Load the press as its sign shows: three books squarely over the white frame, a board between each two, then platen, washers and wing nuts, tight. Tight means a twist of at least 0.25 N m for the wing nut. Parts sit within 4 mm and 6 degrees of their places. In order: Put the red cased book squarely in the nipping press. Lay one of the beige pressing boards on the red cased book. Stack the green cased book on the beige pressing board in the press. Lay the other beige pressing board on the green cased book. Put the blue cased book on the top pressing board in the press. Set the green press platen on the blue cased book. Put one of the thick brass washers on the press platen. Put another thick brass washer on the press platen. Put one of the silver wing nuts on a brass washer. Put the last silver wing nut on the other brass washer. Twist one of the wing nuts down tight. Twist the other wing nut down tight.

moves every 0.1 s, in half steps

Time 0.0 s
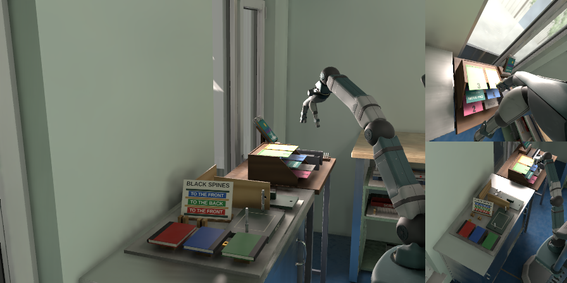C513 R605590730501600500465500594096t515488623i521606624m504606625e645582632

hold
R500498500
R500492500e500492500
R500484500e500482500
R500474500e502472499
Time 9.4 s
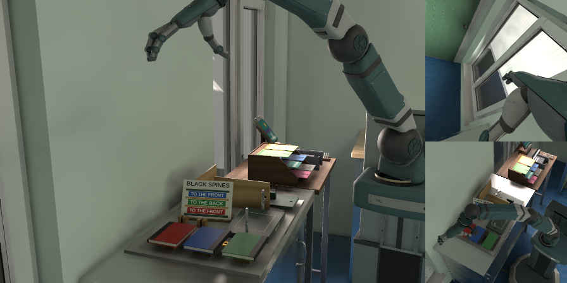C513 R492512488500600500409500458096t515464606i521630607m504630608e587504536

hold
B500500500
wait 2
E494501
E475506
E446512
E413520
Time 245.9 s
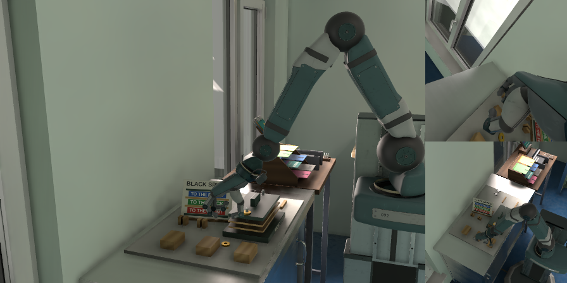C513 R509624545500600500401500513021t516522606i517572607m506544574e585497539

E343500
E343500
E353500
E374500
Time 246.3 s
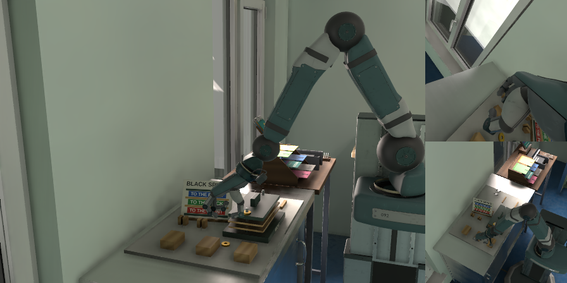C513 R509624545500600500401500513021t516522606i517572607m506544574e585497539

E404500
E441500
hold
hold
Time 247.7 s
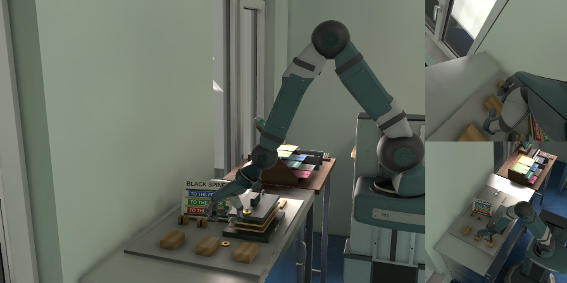C513 R509634560500600500403500526021t516522606i517572607m506544574e577503546

R503560598501522502500
R504560595501520502500
R505558589500518500500
R504554579500516500500
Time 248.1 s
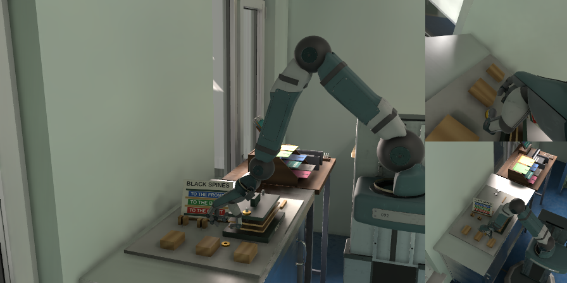C513 R510647579500600500408500540021t516522606i517572607m506544574e568512557

R504546555501510502500
R503538528501504502500
R503522510
R501508504500500500500
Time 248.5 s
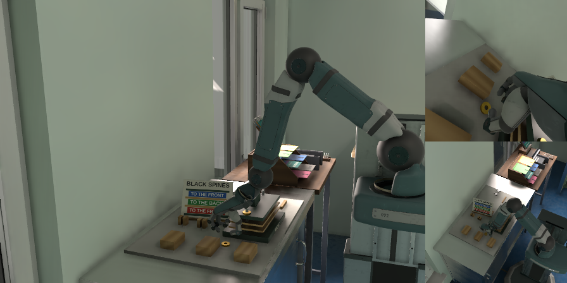C513 R510654586500600500410500544021t516522606i517572607m506544574e564519563

R501500502
hold
hold
hold
R501516502
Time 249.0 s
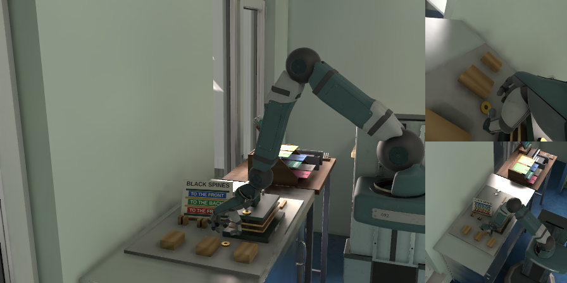C513 R510654586500600500410500545021t516522606i517572607m506544574e564519563

R502534503
R501542502500500500500
R501542502
R500534500
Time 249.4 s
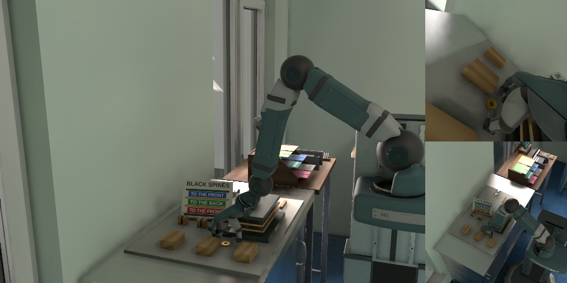C513 R510662586500600500411500545021t516522606i517572607m506544574e561525565

R500524500
R500512500
hold
hold
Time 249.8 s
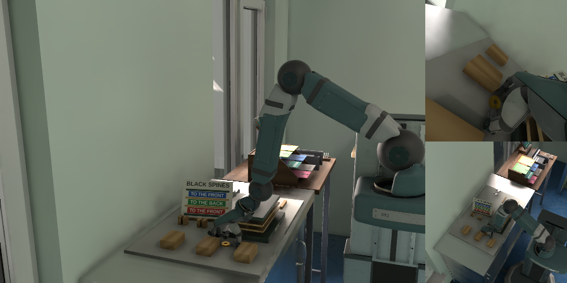C513 R510665586500600500411500545021t516522606i517572607m506544574e559527566

Ri500500501
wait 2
R502504499500500500500t501505500i500496501
hold
Ri501496501
Ri500496500
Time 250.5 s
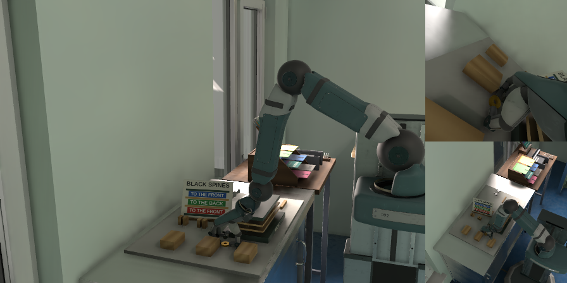C513 R510665586499600500411499545015t517526606i517568607m506544574e559527566

Ri500496500
Rt499497500i500496500
Ri501496501
Rt500501500i500499500
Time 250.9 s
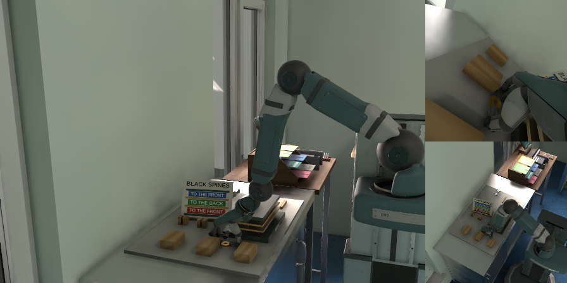C513 R510665587499600500411499545014t517525606i518564607m506544574e559528566

Rt500504499i500498499m500500498
Rt501508498i501496498m500500497
R502500499i501495498m500500497
R501492502t501506499i501493498m500500497
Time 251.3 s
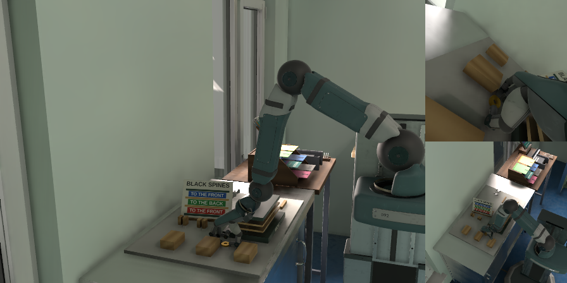C513 R510665586500600500411500545011t517528606i518565607m506544571e559527566

R500482500m500500497
R500470500t500506498i501492497m500500497
R504452502500502500500m500500497
R508430511500504500500
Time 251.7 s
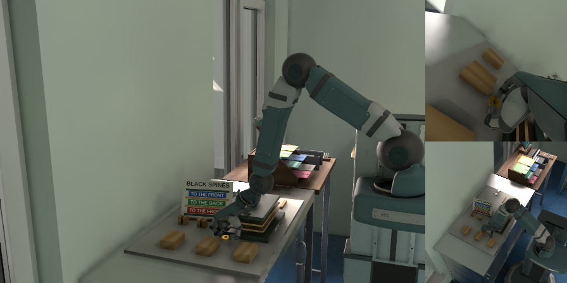C513 R511657587500600500411500545011t518528607i518564607m506544568e562522565

R516414521500506500500m500500497
R523404530500508500500
R528402534500510500500m500500497
R528408534499510498500
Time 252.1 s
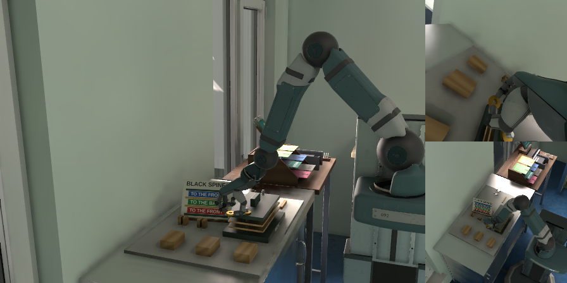C513 R515638593499600500414499551011t518528607i518564607m506544565e575508561

R522424529499508498500
R517444522500506500500m500501499
R511466514500504500500
hold
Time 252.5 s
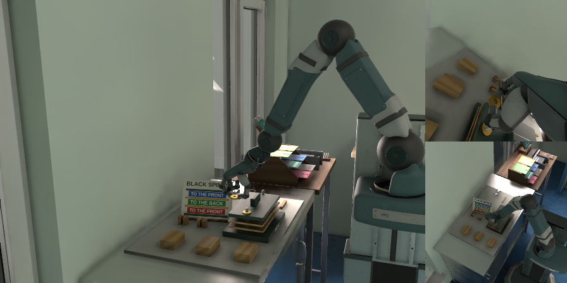C513 R518627596499600500416499554012t518528607i518564607m506545563e585501558

R501496504
hold
hold
hold
B496500496
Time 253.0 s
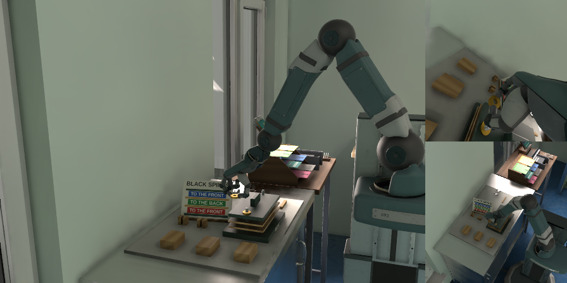C513 R518627597500600500416500554012t518528607i518564607m506545563e585501558

B484500485
B467501470
R503500508 B453502456
B446502449
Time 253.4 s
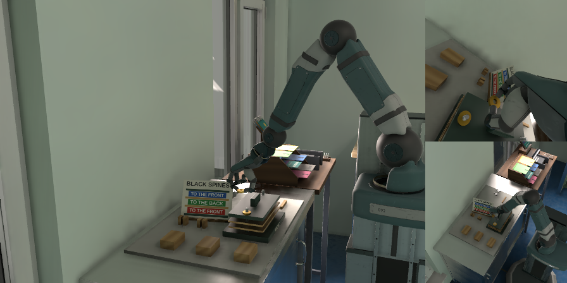C513 R527627616500600500420500560012t518528607i518564607m506545563e591501572

B448502452
B456502459
B470501471
hold
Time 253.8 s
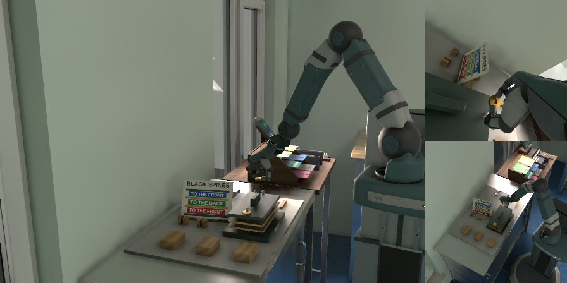C513 R543627645500600500428500570012t518528607i518564607m506545563e601501593

R497500495
hold
Rt499506497
hold
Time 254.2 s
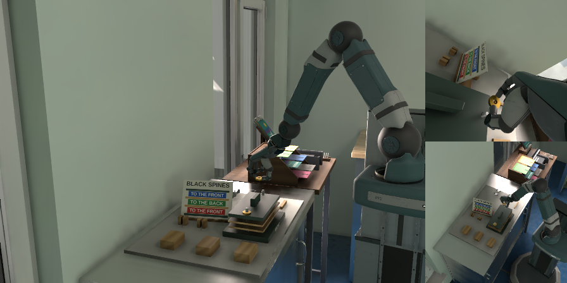C513 R543627644500600500428500569012t517528607i518564608m506545563e601501594

hold
hold
hold
hold
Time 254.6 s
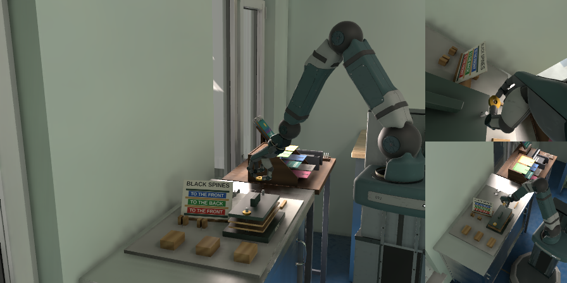C513 R543627644500600500428500569012t517528607i518565608m506545563e601501594

hold
hold
hold
hold
hold
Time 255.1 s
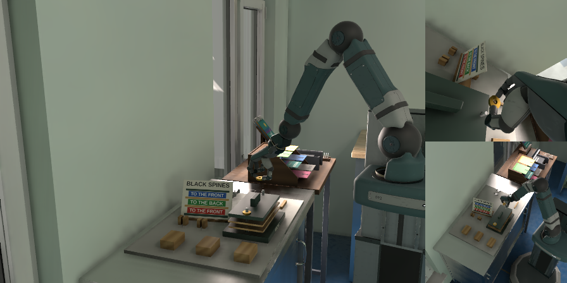C513 R543627644500600500428500569012t517528607i518565608m506545563e601501594

R510512504499504501500
R517524508497508503500
R517534508496508502500
R512534505497506500500
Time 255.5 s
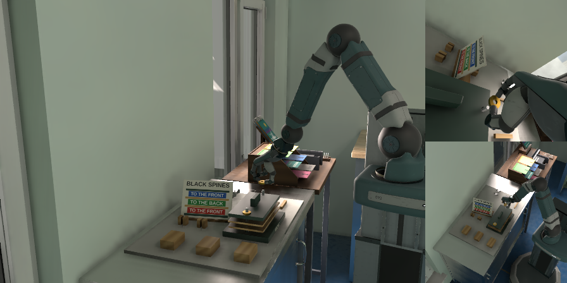C513 R546632645499600498431500573012t517528607i518565608m506545563e600503596

R506530503
R501522501
R501512501
hold
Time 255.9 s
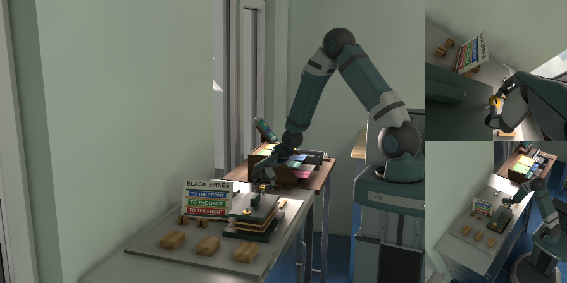C513 R546636646499600498432501573012t517528607i518565608m506545563e598505599

hold
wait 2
R500494500
R500492500
R501504499
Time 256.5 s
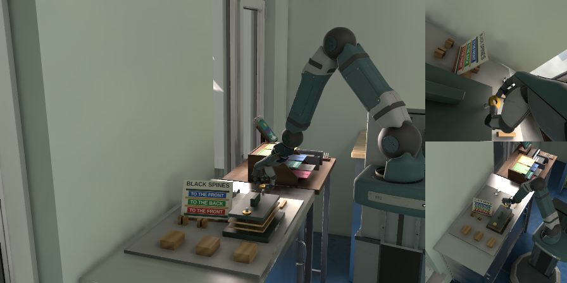C513 R546636646499600498432500573012t517528607i518565608m506545563e598505599

R501518499
R500524500
R499524501t498506497
R500524500
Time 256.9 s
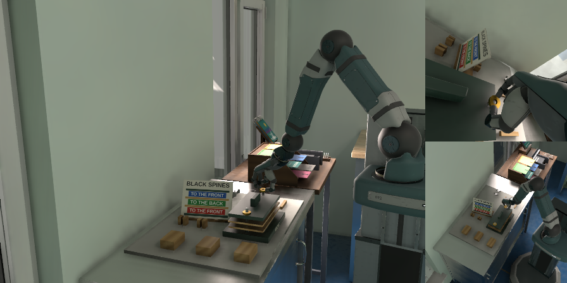C513 R546640646499600498432501573012t517528607i518565608m506545563e596507601

R500524500
R500514500
R500506500
hold
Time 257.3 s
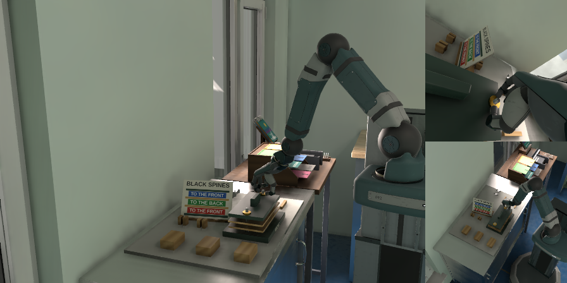C513 R546643646499600498432501573011t515528606i517565608m506545563e594509603

hold
hold
Rt500503499i501496499
Rt500500501i500499500
Rt500498500i500502500
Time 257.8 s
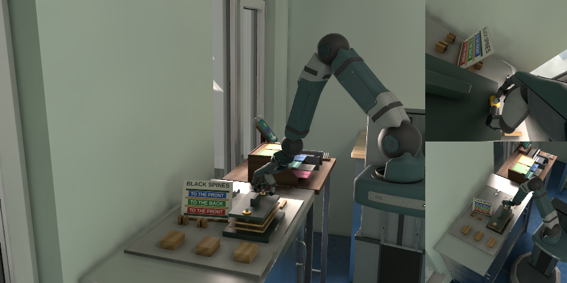C513 R546643646499600498432501573011t515528606i518565608m506545563e594509603

Rt499495501i499504499
Rt500491501i499509499m500499503
Rm500500506
Rt501497499i499504500m500498507
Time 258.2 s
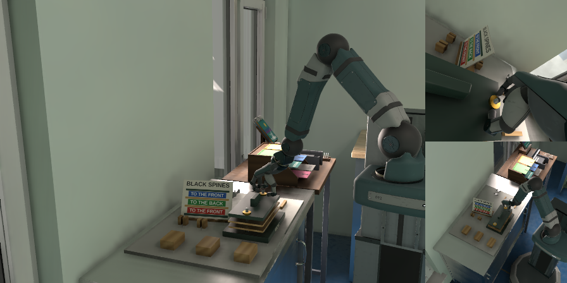C513 R546643646499600498432501573023t515520607i517573607m506544567e594510603

Rt502499499m500499507
R500490500t502501499m500500505
R500474500m500501504
R500456500
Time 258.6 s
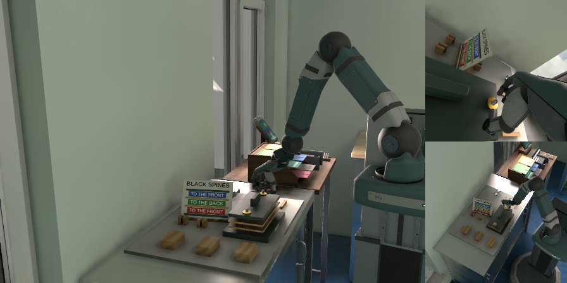C513 R546640646499600498432501573023t517521606i517573607m506544574e595508602

R501442499
R501442499
R500452500
R500468500
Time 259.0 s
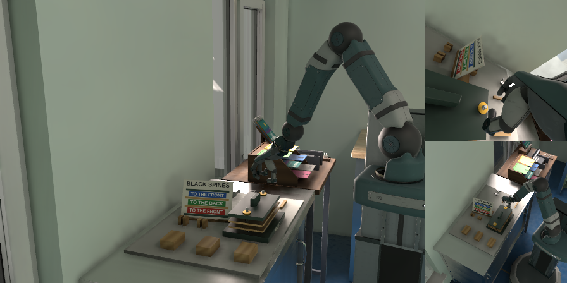C513 R546629646499600498432500573023t517521606i517573607m506544574e601502595

hold
hold
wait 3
Rt500500501i500501502
Rt501495509i499508511
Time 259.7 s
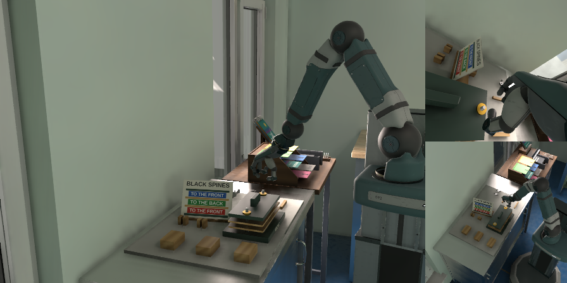C513 R546628646499600498432501573023t517521607i516574609m506544574e602501594

Rt501484516i498520517
Rt500473516i499526514
Rt499473509i500520506
hold
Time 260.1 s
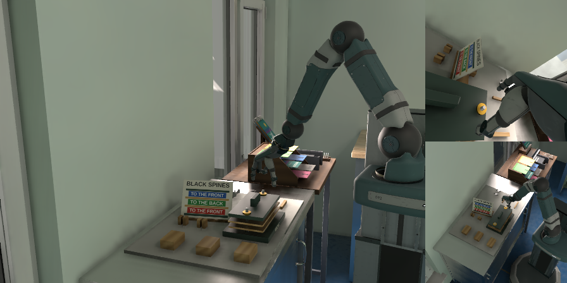C513 R546628646499600498432501573064t517493624i515601625m506544574e602501594

Rt498493499i500506499
Rt498497499i500504499
Rt499498499
B496500498
B485500493
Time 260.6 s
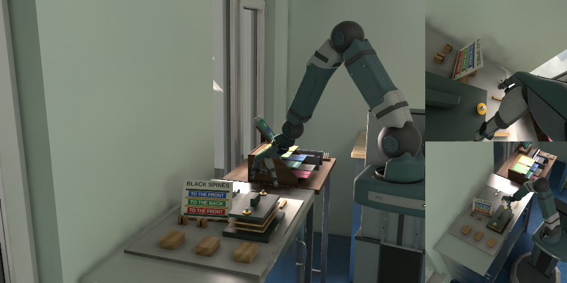C513 R547628646499600498432500573072t515488623i515606624m506544574e603501595

B469500486
B457500483
B455500483
B464500485
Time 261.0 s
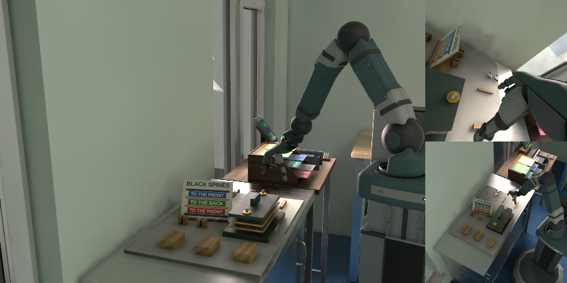C513 R559628664499600498436501577072t515488623i515606624m506544574e612501609

R497498495502500501500 B481500492
hold
hold
hold
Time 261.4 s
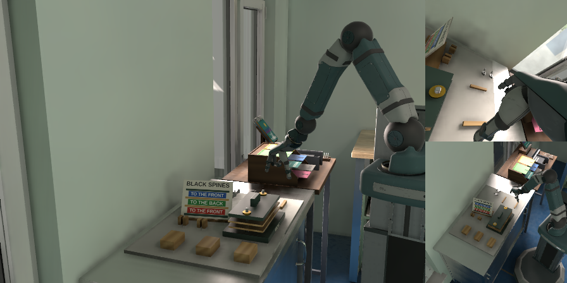C513 R562628668498600499437500577072t515488623i515606624m506544574e615501614

hold
hold
hold
R498500499
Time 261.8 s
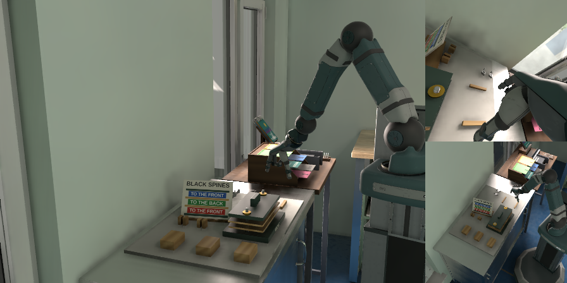C513 R562628669498600499437500578072t515488623i515606624m506544574e615501614

hold
hold
hold
hold
hold
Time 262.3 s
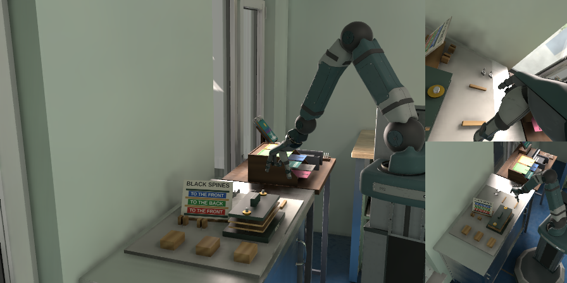C513 R562628669498600499437500578072t515488623i515606624m506544574e615501614

hold
R493504512499506504500t500513502i500488502
R484510523498512509500t500518502i500483502
R475518539495520513500i500484501
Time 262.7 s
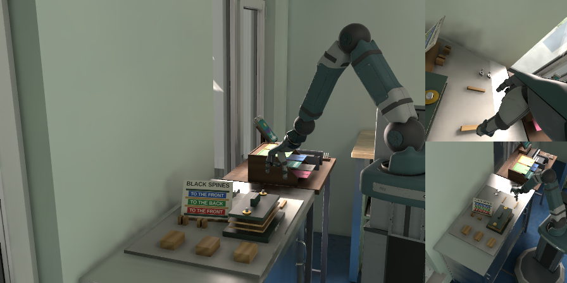C513 R560629672494600498442498581053t515500625i515592626m506544574e614502615

R465522551494524518500t500512500i500489500
R460526558494528521500t500511500i500489500
R458526561494528523500t500513500i500488500
R459528562493530525500t500512500i500489500
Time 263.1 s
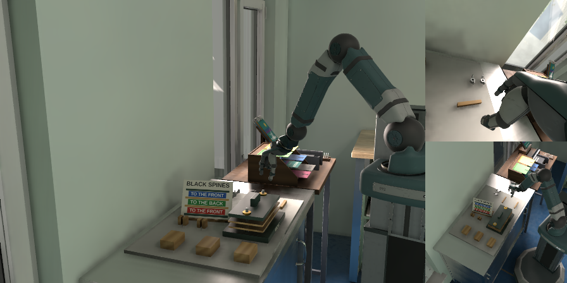C513 R551634683479598495459495591032t515514625i515579626m506544574e608510623

R459528562493530525500t500510500i500490500
R461528563493528525500t500507500i500495500
R460528565493528525500t500502500i500496500
R458530564492528527500t500499500
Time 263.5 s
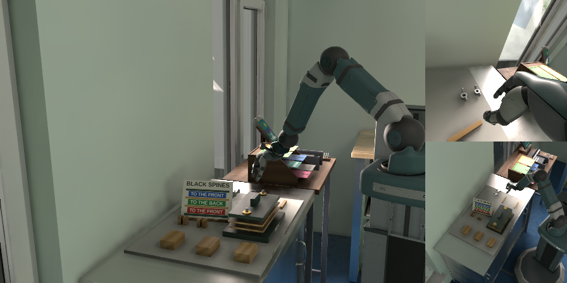C513 R542640696461592496479496598021t515522625i515572626m506544574e603520632

R458530564492528527500t500503499i501493499m500500499
R462528559493524525500t500501500i500499500m500499500
R467528553493522522500t500502500
R477530536495514516500m500500501
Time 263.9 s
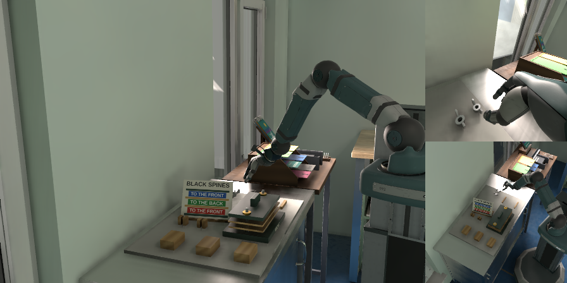C513 R533646708446584498496500600019t515523625i515570626m506543574e599532638

R488532519498508509500
R498522506
hold
hold
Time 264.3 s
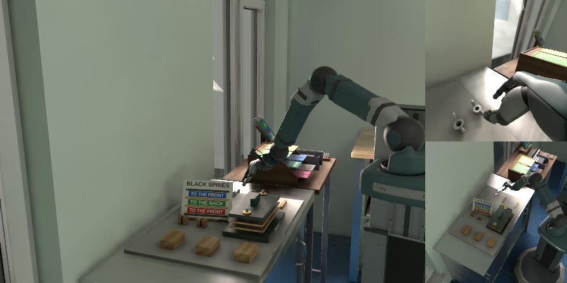C513 R532650709444583499498500600019t515523625i515570626m506543575e597537640

hold
hold
R486504499500498500500
R468512498501494498500
R454522497501492496500
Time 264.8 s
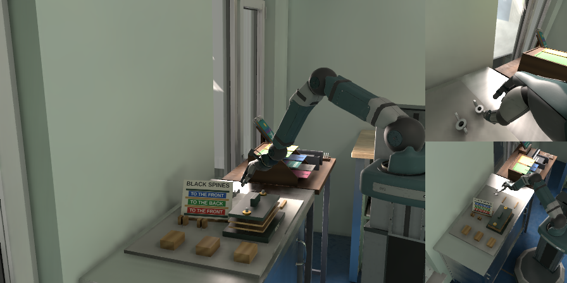C513 R530651709444583498496500600019t515523625i515570626m506543575e596539640

R451530497501490496500
R468534498
R487534497
R498528499
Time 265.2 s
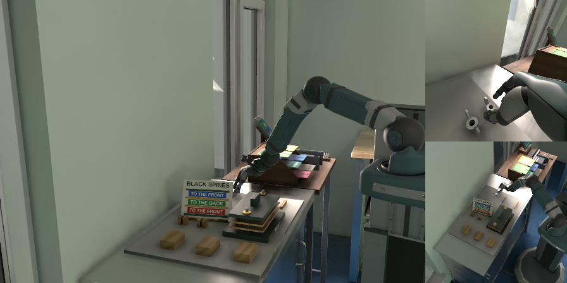C513 R523657709446584496492500600019t515523625i515570626m506543575e592546641

R500522500
R500514500
hold
Rt499500500
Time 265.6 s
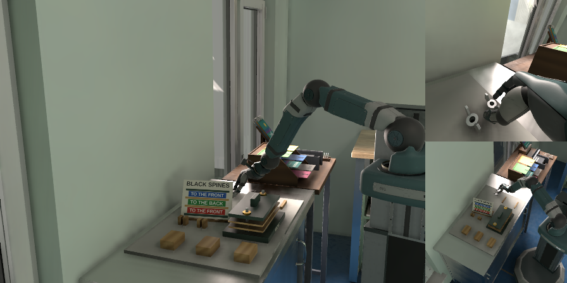C513 R523660708446584496492500600019t516523624i515570626m506543575e591548641

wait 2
R502504501t499505500i500494500
hold
Ri500499500
Rt499505500
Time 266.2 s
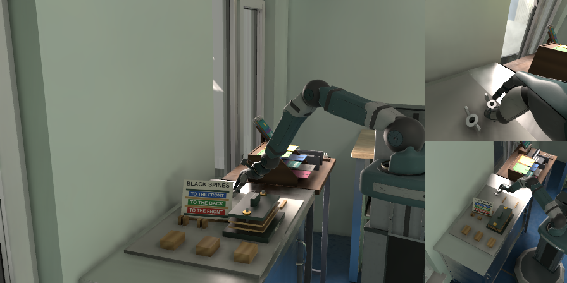C513 R523660709446584496492500600014t516527625i515568626m506544575e592548641

Rt499505500
hold
Rt499505500
Rt498506499
Rt498506499
